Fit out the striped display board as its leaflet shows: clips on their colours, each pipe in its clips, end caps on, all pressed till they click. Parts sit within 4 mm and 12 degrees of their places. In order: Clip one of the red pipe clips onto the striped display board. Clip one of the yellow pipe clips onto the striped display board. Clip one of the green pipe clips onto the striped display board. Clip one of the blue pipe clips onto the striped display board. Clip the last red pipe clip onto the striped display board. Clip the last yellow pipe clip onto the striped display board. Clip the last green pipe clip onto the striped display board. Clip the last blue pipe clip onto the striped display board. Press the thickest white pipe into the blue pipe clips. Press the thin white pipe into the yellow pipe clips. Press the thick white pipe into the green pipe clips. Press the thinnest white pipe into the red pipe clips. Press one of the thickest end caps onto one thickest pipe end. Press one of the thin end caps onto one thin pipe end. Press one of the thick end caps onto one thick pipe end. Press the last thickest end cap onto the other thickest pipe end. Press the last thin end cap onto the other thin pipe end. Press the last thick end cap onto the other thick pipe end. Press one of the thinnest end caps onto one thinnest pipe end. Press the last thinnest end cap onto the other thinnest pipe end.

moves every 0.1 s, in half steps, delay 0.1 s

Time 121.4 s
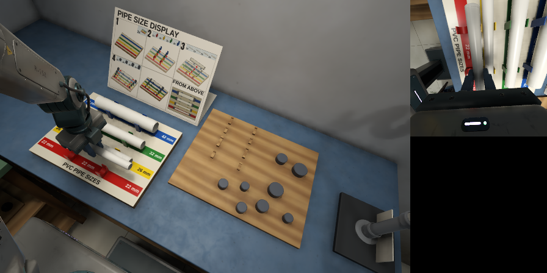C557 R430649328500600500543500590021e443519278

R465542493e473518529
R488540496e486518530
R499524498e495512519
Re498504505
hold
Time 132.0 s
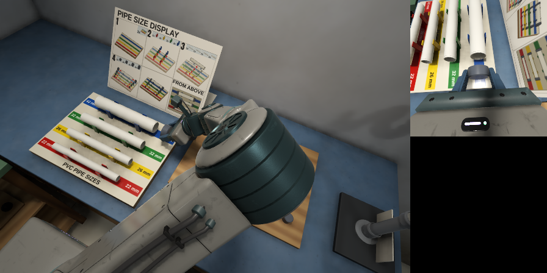C557 R478659356438572530543500590047e519556275

R494512502
R498504501
hold
hold
R490496506
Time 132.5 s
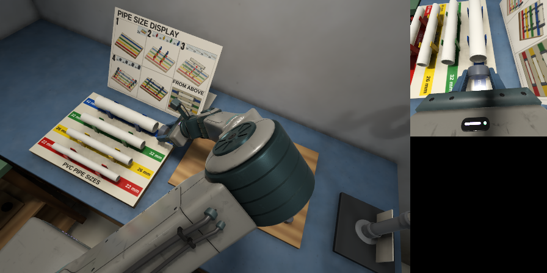C557 R477661356436571531543500590047e520558275

R481492512
R477494512499500498500
R482498509
R487500505
R492500506
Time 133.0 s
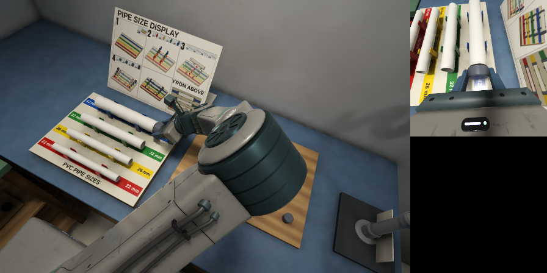C557 R472660359437571530543500590047e517557278

R493498503
R491498504
R487500505
R484500509
R482500509
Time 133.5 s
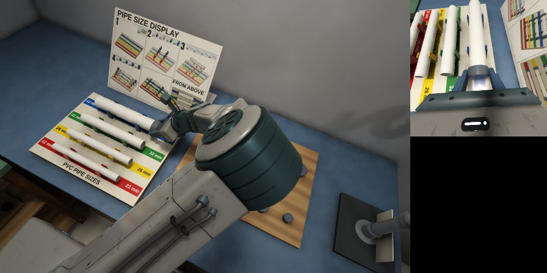C557 R469660360437571530543500590047e516557280

R482500509
R489500505
hold
R500500500
R504500498
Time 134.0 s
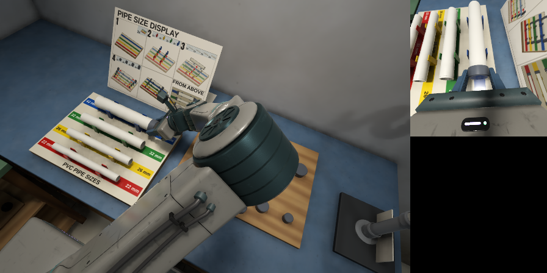C557 R468660361437571531543500590047e516557280

R506500498
hold
hold
R504500498500500500510
R506500498
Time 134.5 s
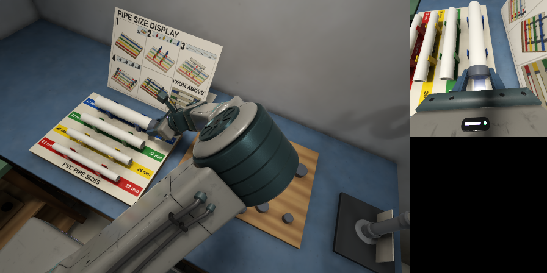C557 R468660361437571531543500590047e516557280

hold
hold
R498496501
R498478501
R501460497
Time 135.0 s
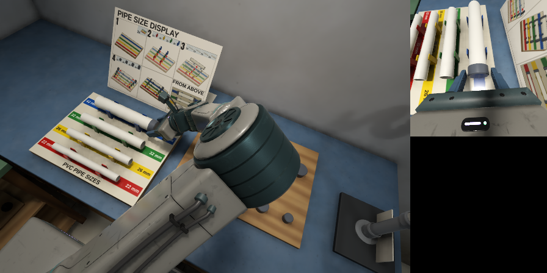C557 R468659360437571531544500590057e516556279

R517456484
R534462473
R558484457
R571506442501498502488e524498453
R580518437
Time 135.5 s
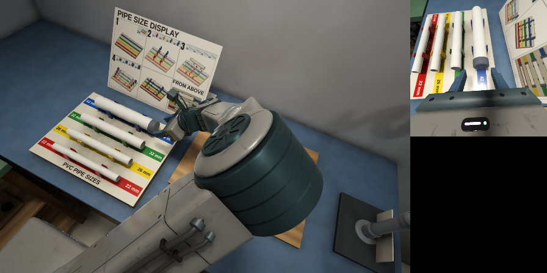C557 R478652353437571531544500590057e516550272

R582518438
R582520436
R582520436
R580520437
R580518437498500501500
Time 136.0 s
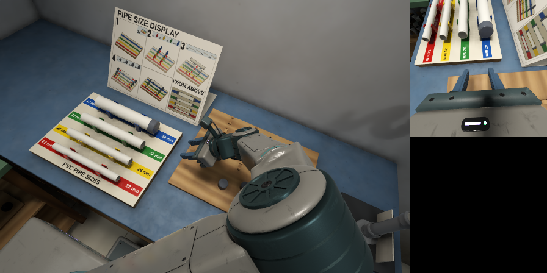C557 R502657335436571531543499590045e525553256

R582518436
R580518437
R575518441
R568516446
R552512459
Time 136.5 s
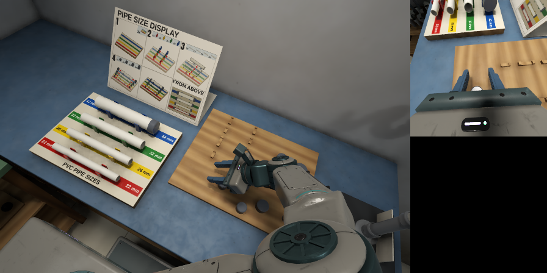C557 R523662319436570531543500590045e531559245

R532508474
R514504488
hold
hold
hold
R499514503
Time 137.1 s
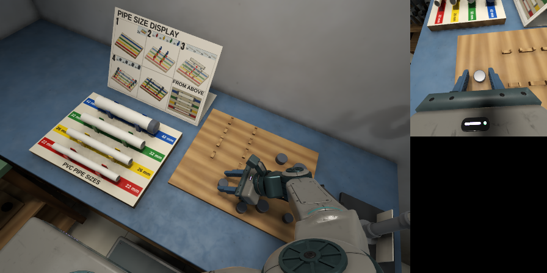C557 R527663315436570531543500590045e532560243

R497528503
R497532503
R498524501
R498514501
hold
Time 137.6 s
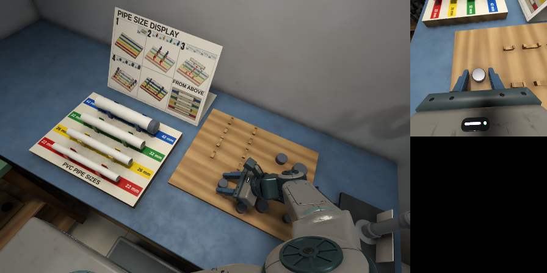C557 R527669315436570530543500590045e533564244

hold
R500500500500502500460
R500500500500500500460
R500500500500500500463
hold
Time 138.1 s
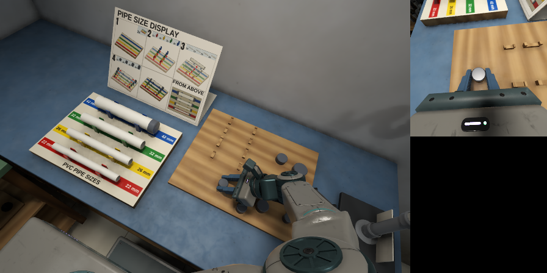C557 R527670316436571531543500590031e534565245

R500494500
R500474500
R498450501
R488426503498500496500e467436499
R475414508497500493500
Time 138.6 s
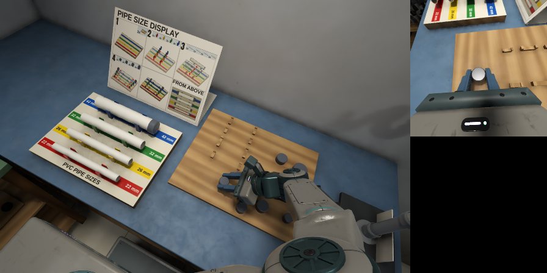C557 R527664316436571531544500590031e532561244

R447432518491500484500
R421462524488500477500
R405484531487498473500
R401496532486498471500
R401502532485500469500
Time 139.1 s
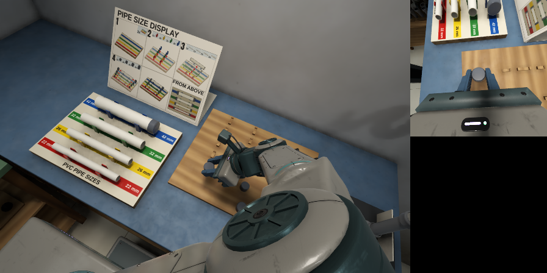C557 R508650321451584523543500590031e511535253

R401500532485500469500
R401500532485500469500
R403500532485500469500
R404498529485500469500
R404498529485500469500
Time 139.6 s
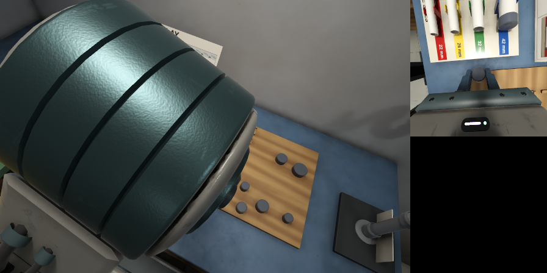C557 R484651329474596512543500590031e490525268

R405498531486500471500
R405498531486500471500
R405496531485500469500
R401496532487502469500
R398496531487502469500
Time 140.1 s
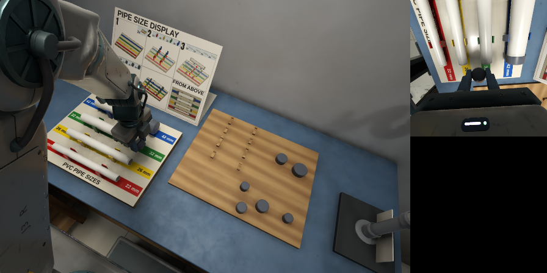C557 R456650337504600497543500590031e455523285

R400496531485500469500
R400496531485500469500
R400496531485500469500
R397494529485500469500
R399494529486500471500
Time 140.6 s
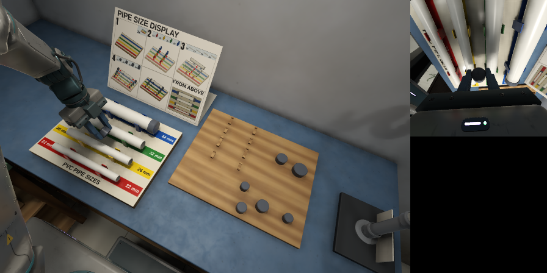C557 R432649345530594485544500590031e436531295

R400494531486500471500
R400494531485500469500
R402502530485500469500
R407514527487500473500
R429538521489500479500
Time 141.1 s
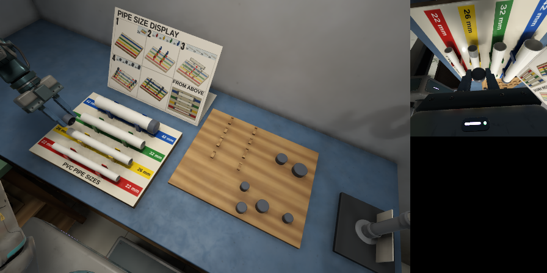C557 R402648354557578472544500590031e408559308

R456562514492500486500
R480566508497500493500
R495552504
R500528500
R502510499
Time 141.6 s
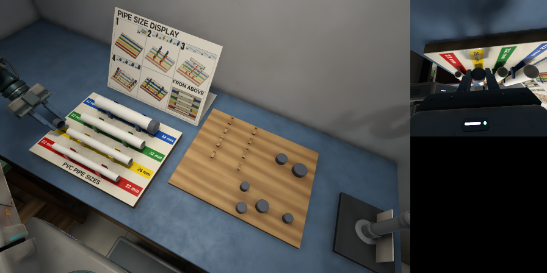C557 R393661356564570469544499590031e400576312

hold
hold
hold
hold
R507502497
R514504492
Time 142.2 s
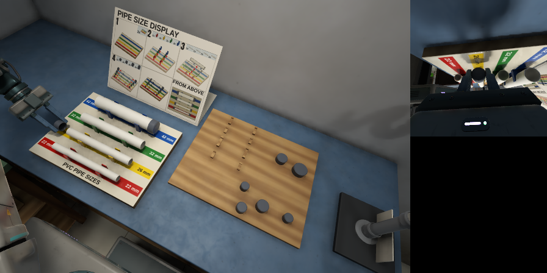C557 R394662356564571469544500590031e401577312

R516506491
R514506492
R514504492
R518500491
R515498494
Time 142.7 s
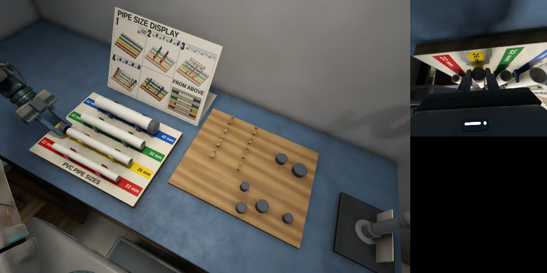C557 R398664354564571469544499590031e403573312

R511500495
R507500497
R509500496
R513500495
R516500491
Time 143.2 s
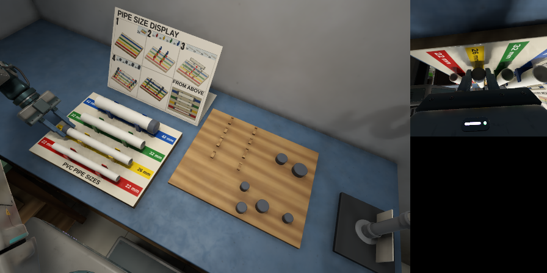C557 R401664353564571469544500590031e404571312

R520498490
R518498491
R511500495
hold
R500498500
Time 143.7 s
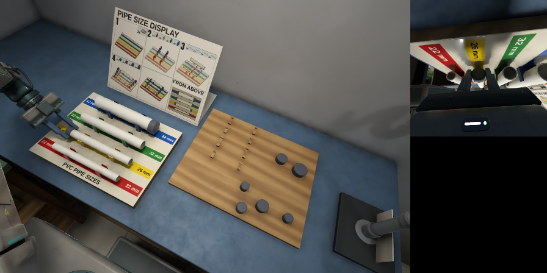C557 R403664351563571470544500590031e405568311

R496498502
R494498502
R494498502
R494498502500500500500
hold
R500500500
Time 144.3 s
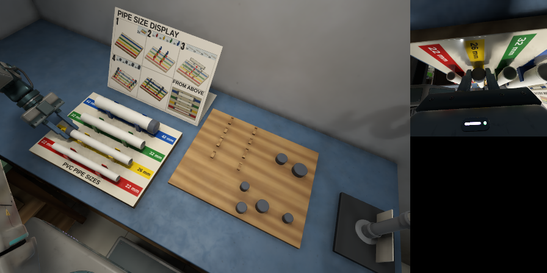C557 R403664351564571469544500590031e405569311

hold
hold
hold
R500500500500500500510
hold
hold
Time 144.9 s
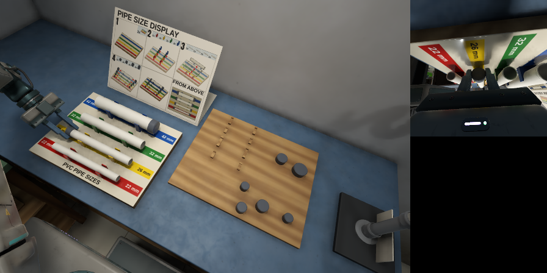C557 R403664351564571469544500590041e405568311

hold
R500498500
R498480501
R498458501
R512436497
R530428490
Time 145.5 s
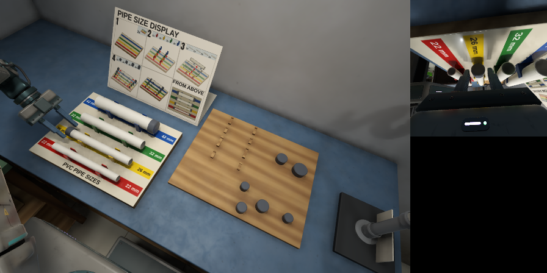C557 R403658351564571470544500590041e406563309

R559444480
R583472470498500501510
R599494468
R603502466
R602506464
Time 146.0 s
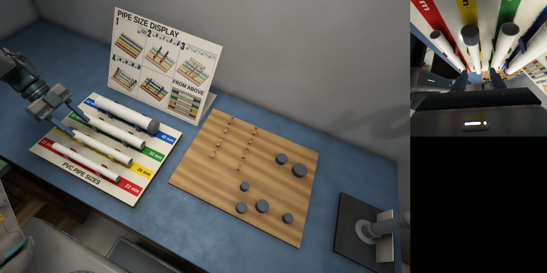C557 R420648346563571469543500590051e415549305

R602508464
R602508464
R600508465
R599506463
R602506464
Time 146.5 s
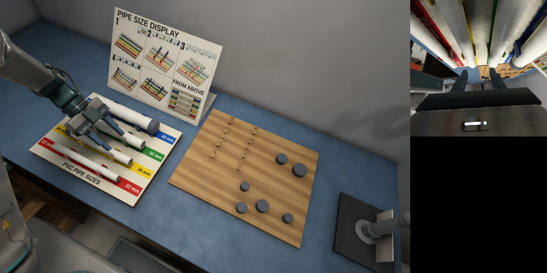C557 R450651335563571469543500590051e430539301

R602508464
R602508464
R602508464
R602508464
R602508464
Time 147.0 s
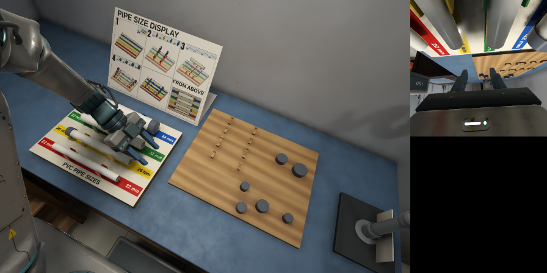C557 R478653325563571469544500590051e441535299

R602506464
R602506464
R602508464
R604508463499500498500
R604506463
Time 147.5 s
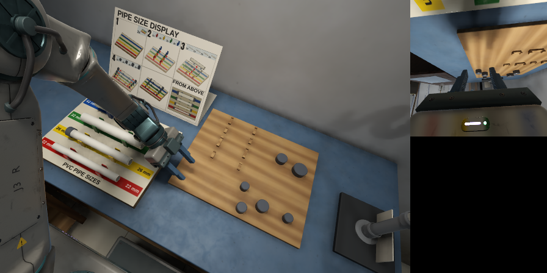C557 R505655316563571469544501590051e452535299

R601506462
R601508462
R602508464
R602506464
R602506464
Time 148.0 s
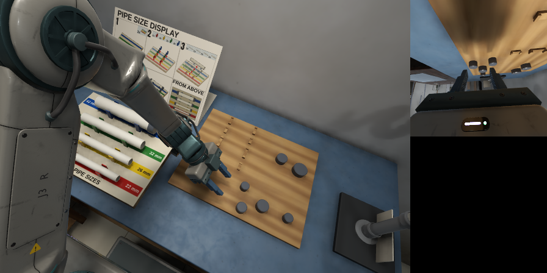C557 R533657306563571469544501590051e466538300

R602506464
R592508466
R579506472
R553512482
R527522491
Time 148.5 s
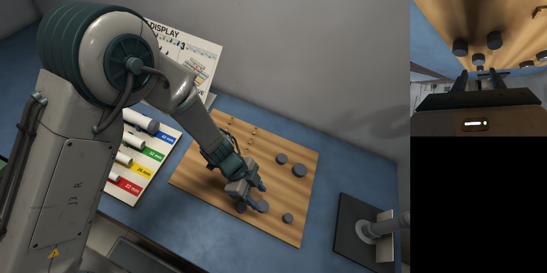C557 R555659298563571469544500590051e477542300

R510518498
R502506499499498498500
hold
hold
R502520499
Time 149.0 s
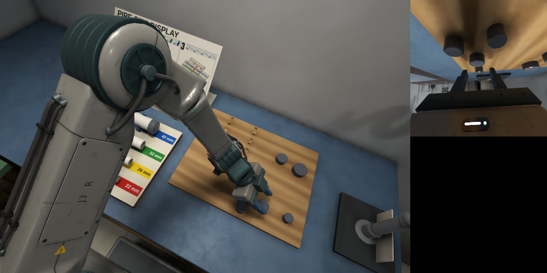C557 R559662297564571469543500590051e478545302

R503538497
R501540497
R498530501
R500516500
hold
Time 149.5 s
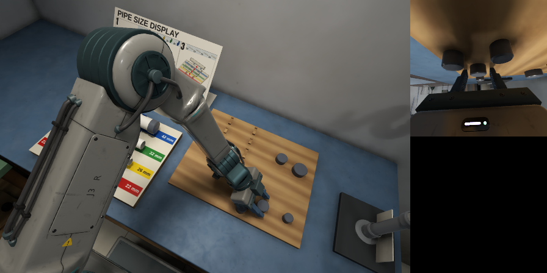C557 R559670297564571469543501590051e479553307

R501500497
R499500498500500500460
R500500500500500500460
R500500500500500500462
hold
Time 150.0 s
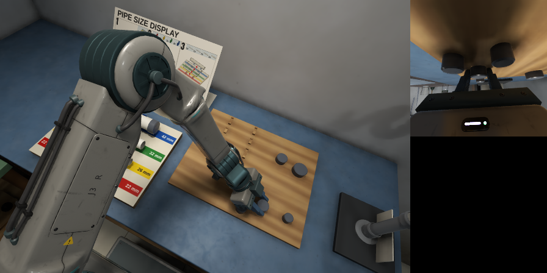C557 R559671296564571469543500590037e479553307

R498496501
R498478501
R496456502501500502500
R484442504504500509500
R469444513507500517500
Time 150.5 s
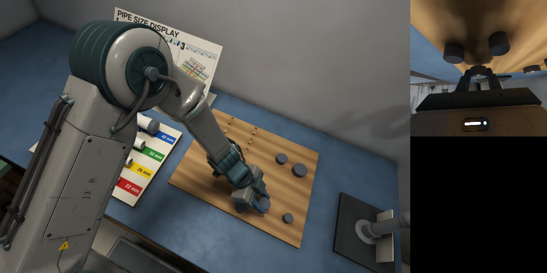C557 R559664297563571470543500590037e479548304

R449464523508502525500
R432490530510502530500
R426504535513502536500
R424508536513500538500
R424508536513500538500
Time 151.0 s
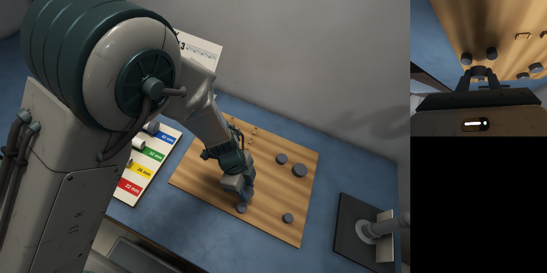C557 R541658305540589478543503590037e484532285

R422508537513502536500
R420506537513502538500
R420506537515502537500
R422506537515502537500
R422504537513502538500
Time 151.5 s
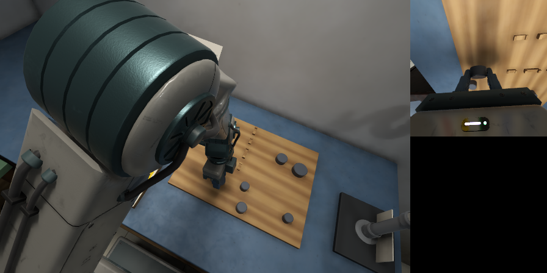C557 R520660315509599489543506590037e491530275

R422504537513504538500
R422504537513504538500
R420504537513502536500
R423502538515504535500
R423502538513504538500
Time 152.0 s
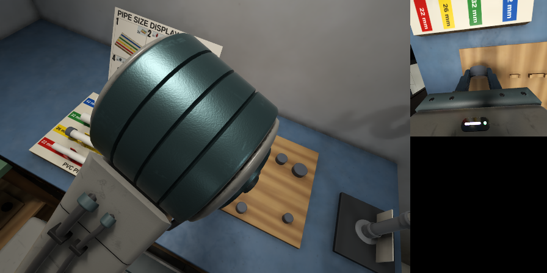C557 R501660324479598500542509590037e499533271

R422502537513504538500
R422500537513504538500
R422500537513504538500
R423498538513506536500
R425498538513506536500
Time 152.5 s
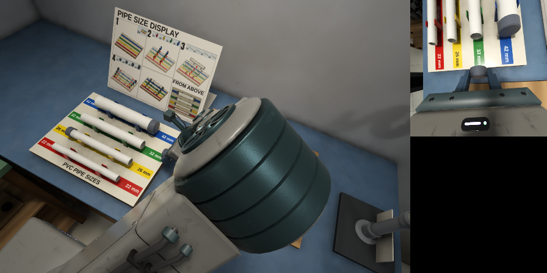C557 R478659335446583513542513590037e514545268

R435500531513504531500
R449502523511504526500
R465512515505504517500
R481520506
R492516501502500504500
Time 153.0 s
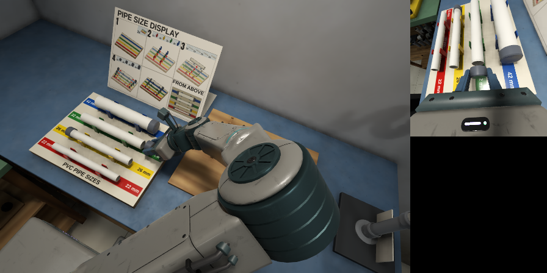C557 R466661340432570521542515589037e523557268

hold
hold
hold
R494500502499502498500
R488498503
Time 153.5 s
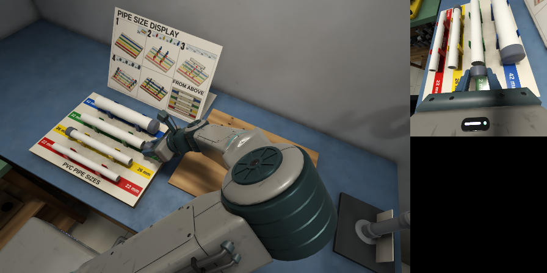C557 R466662340431570521542515589037e524559268

R486498504
R491500504
R495500504
R493500505
R493500503
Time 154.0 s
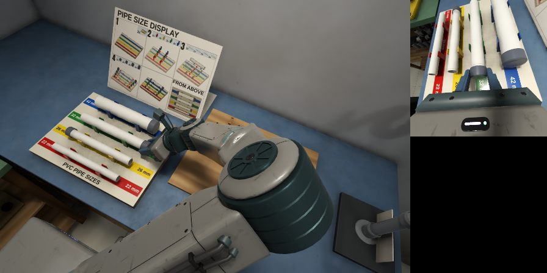C557 R464662341432570521543515589037e523558269

R491500504
R487498505
R484500509
R482500509
R482500509
